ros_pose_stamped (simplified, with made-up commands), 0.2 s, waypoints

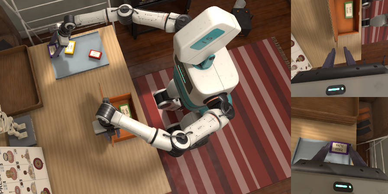R 735 -487 33, 56 0 -83, -1 -100 0, 79. L 545 175 260, -1 11 -99, -100 3 2, 36. Base. Camera 547 502 1588, -14 -32 -93, -95 32 4
right_pose: {position: {x: 0.7352, y: -0.4874, z: 0.0332}, orientation: {x: -0.956, y: 0.004, z: -0.293, w: 0.000}}
right_gripper: {position: 0.0787}
left_pose: {position: {x: 0.5447, y: 0.1754, z: 0.2595}, orientation: {x: -0.694, y: 0.718, z: 0.045, w: 0.035}}
left_gripper: {position: 0.0360}
base: {forward: 0.0000, left: 0.0000, turn_left: 0.000}

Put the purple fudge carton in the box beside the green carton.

right_pose: {position: {x: 0.7353, y: -0.4875, z: 0.0737}, orientation: {x: -0.956, y: 0.004, z: -0.293, w: 0.000}}
right_gripper: {position: 0.0767}
left_pose: {position: {x: 0.5446, y: 0.1759, z: 0.2601}, orientation: {x: -0.694, y: 0.718, z: 0.043, w: 0.032}}
